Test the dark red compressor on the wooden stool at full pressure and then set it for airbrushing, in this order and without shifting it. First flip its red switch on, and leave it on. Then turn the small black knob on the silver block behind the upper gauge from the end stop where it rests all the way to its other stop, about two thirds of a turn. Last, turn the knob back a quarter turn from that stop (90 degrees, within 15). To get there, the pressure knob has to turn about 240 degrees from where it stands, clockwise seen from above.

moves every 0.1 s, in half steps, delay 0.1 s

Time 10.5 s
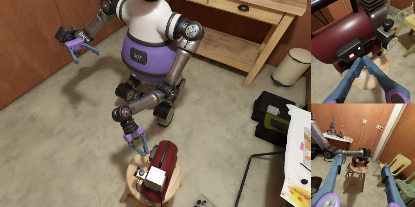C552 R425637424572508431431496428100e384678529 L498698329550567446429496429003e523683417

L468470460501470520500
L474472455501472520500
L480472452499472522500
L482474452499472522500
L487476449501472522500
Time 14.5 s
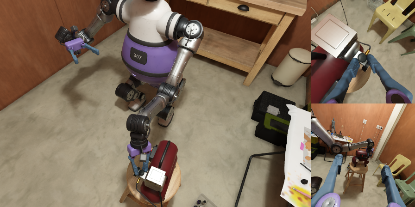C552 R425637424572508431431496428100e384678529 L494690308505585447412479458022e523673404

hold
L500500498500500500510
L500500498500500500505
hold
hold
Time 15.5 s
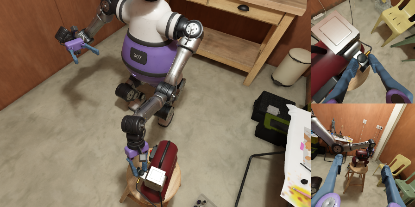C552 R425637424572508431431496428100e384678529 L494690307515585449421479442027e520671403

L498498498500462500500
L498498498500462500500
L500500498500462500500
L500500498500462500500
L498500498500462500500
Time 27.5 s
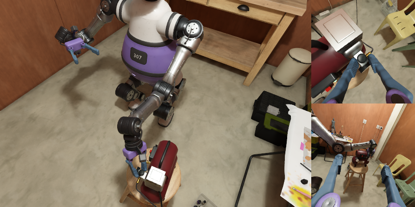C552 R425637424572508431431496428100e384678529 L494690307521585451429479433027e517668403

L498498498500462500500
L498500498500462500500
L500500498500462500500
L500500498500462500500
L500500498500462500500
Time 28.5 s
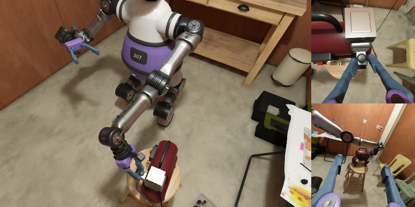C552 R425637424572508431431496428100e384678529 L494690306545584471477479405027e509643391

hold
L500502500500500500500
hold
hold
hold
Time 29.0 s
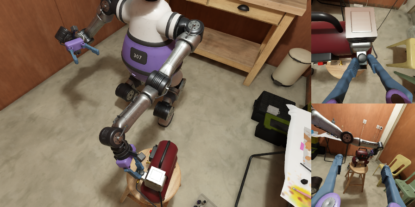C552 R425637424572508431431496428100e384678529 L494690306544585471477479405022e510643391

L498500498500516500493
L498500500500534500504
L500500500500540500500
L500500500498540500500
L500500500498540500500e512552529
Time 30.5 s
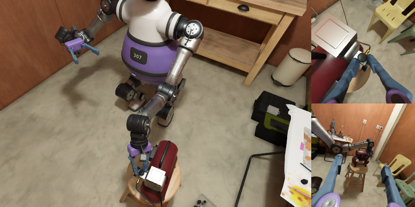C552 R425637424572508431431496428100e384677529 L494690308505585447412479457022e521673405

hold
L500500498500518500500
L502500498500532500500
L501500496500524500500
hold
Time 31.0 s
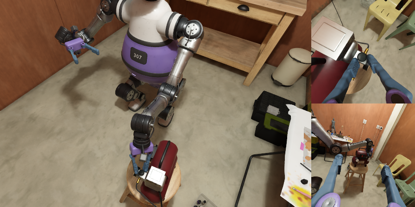C552 R425637425572508431431496428100e384677529 L494690308498585447407479470021e524674405

hold
L499500492498484500500e484494500
L499500492498468500500e472486500
L499500492498462500500
L499500492498462500500
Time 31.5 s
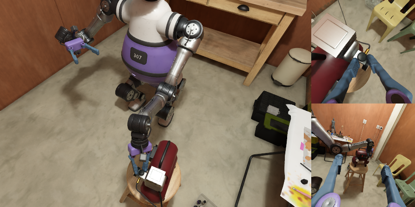C552 R425637425572508431431496428100e384678529 L494690308506585448412479457021e521673405

L499500492498462500500
L501500492500462500500
L501500492500462500500
L501500492498462498500
L501500492498462498500
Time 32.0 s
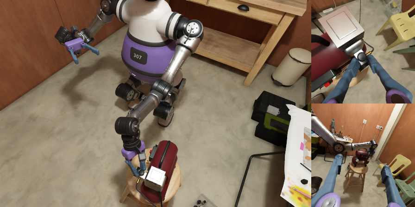C552 R425637425572508431431496428100e384678529 L493690307524585453434479428021e515667403

L501500492500460500500
L503500492500460500500
L503500494500464500510
L503500494500478500506
L503500496
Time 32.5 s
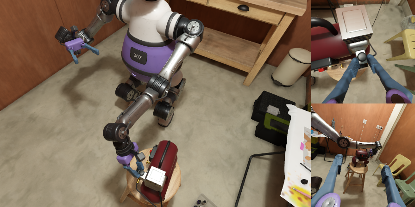C552 R425637424572508431431496428100e384678529 L493690307539585464462480410021e510654396

hold
L500500500500504500500
L500500500500516500500
L500500502500530500500
L500500502500536500500
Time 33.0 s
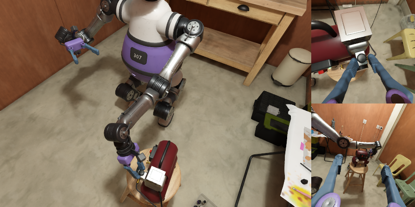C552 R425637424572508431431496428100e384678529 L494690306536585462456480413027e511655396

L500500502500538500500
L502500502500540500500
L502502502498538500500
L502500502498538500500
L502500502500538500500e516526516
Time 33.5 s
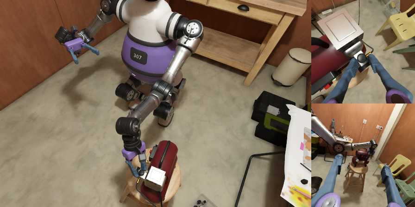C552 R425637424572508431431496428100e384678529 L494690307520585450427479435027e516667402

L502500502500538500500
L500502502500534500500
L502502500500520500500
hold
L500500500
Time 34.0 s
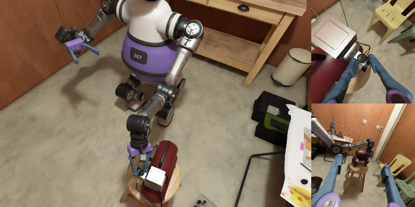C552 R425637424572508431431496428100e384677529 L494690307505584447412479457027e521673405

L500500500500500500490
hold
hold
L498500500
L498500500500498500500
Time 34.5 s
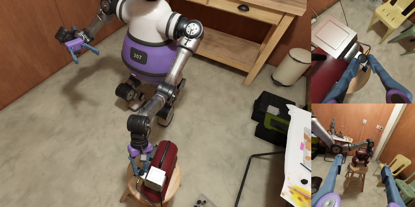C552 R425637424572508431431496428100e384677529 L494690307506584447412479457022e521673405

L498500500500484500492
L496500499500470500500
L496500499500464500500
L496500499500462500500
L496500499502462500500
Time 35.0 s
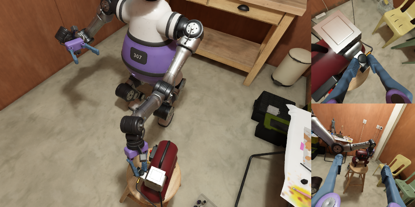C552 R425637424572508431431496428100e384677529 L494690307518584449424479439022e517670404

L496500499502462500500
L496500497500462500500
L496500497500462500500
L496500497500462500500
L496500497500466500500
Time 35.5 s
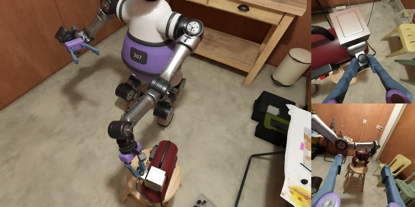C552 R425637425572508431431496428100e384677529 L494690306535584459451479415022e512660399

L498500498500478502500
hold
hold
L498500498500500500510
L498500498500500500505
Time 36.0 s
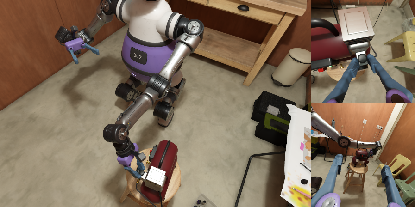C552 R425637424572508431431496428100e384677529 L494690306540585465463479409022e510653396

hold
hold
hold
hold
L498500502
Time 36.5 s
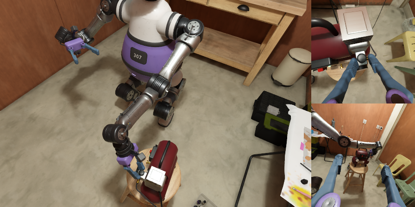C552 R425637424572508431431496428100e384677529 L494690306540585464463479409027e510652395

L490494503
L481486511502500500500
L466470533507500493500
L455462556512498486500
L453460571514498484500
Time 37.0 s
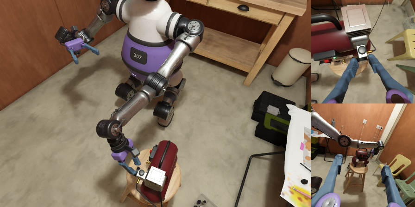C552 R425637424572508431431496428100e384677529 L488686311543584468463484409027e507650396

L459464574516498486540
L470472566515498488540
L479478551511498489540
L488490530507500493540
L497496508502500498535
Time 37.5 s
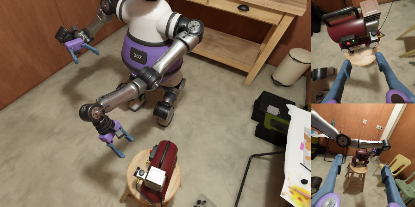C552 R425637424572508431431496428100e384677529 L478678328553582478463499407078e499647401

hold
hold
hold
hold
hold
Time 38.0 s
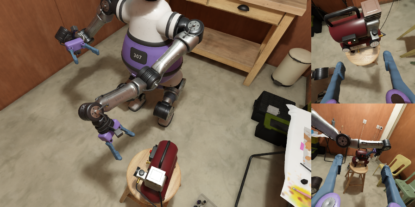C552 R425637424572508431431496428100e384677529 L479677329553582478463500407100e499647402

hold
hold
hold
hold
hold
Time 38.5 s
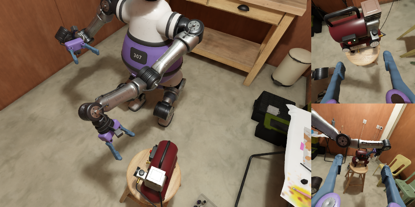C552 R425637424572508431431496428100e384677529 L479677329553582478463500407100e499647402

hold
hold
hold
hold
hold
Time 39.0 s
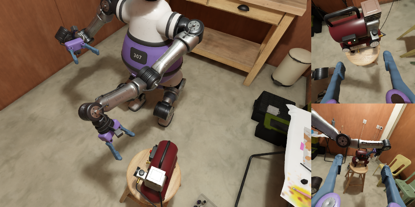C552 R425637424572508431431496428100e384677529 L479677329553582478463500407100e499647402

hold
hold
hold
hold
hold
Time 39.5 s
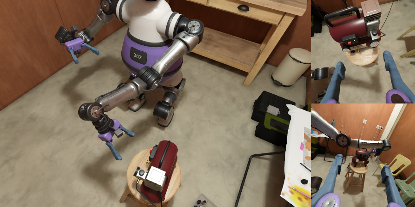C552 R425637424572508431431496428100e384677529 L479677329553582478463500407100e499647402

done
